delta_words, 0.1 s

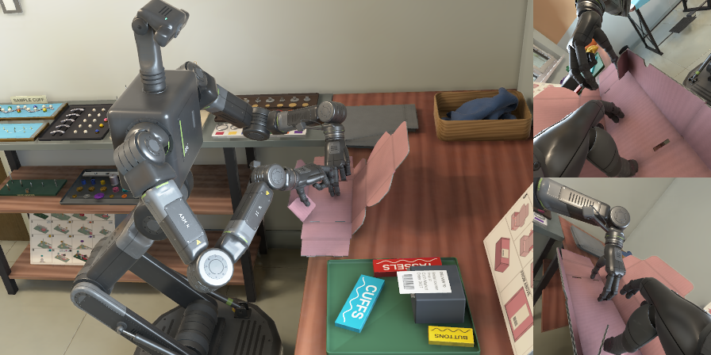R 47 1008 1536, 34 91 25, 72 -42 56, 82, tips 16 0 125, 24 96 125, 7 96 125, -10 40 66, -21 39 59. L 107 1067 1656, 10 100 -2, 12 1 99, 76, tips 13 -2 124, 23 -94 125, 6 -92 125, -10 -41 65, -21 -39 58. Base. Camera 1083, -5 52 85, 99 10 0

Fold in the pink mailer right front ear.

R right 6 up 7 near 40 tipaway 5 cw 2 tipright 3 open 2t500499500i500500500m500500500r500500500l500500500 L left 2 down 15 away 2 tipaway 1 close 2t502500500i500503501m500500500r500500500l500500500
